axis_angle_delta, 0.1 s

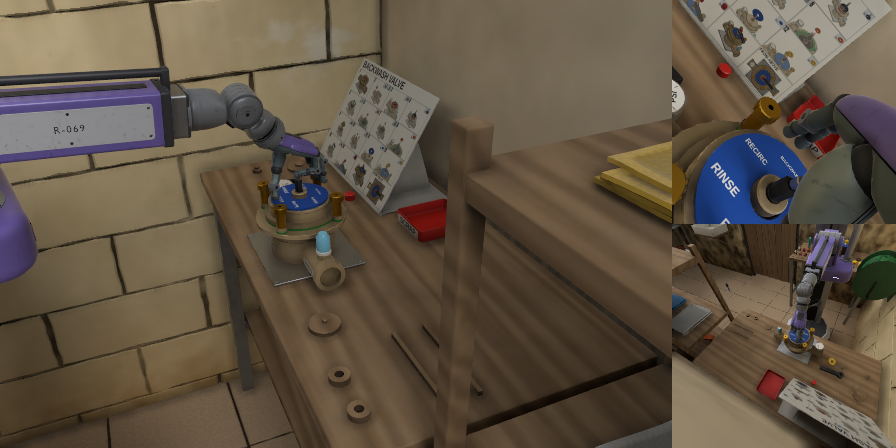R 650 -56 156, 3 -3 -100, 100 6 3, 93, tips 16 -9 122, 24 103 119, 6 105 123, -9 32 80, -19 34 74. Base. Camera 93 -1048 694, 48 73 -49, 83 -56 -4

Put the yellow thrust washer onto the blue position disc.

position: 0.4 0.9 1.7; rotation: -0.02 0.03 1.00 1.0; gripper: 8.1; thumb: -0.1 1.0 0.0; index: 0.0 -0.9 0.3; middle: 0.0 -1.1 0.0; ring: 0.0 -0.1 -0.1; little: 0.1 -0.1 -0.4
base: 0.0 0.0 0.0
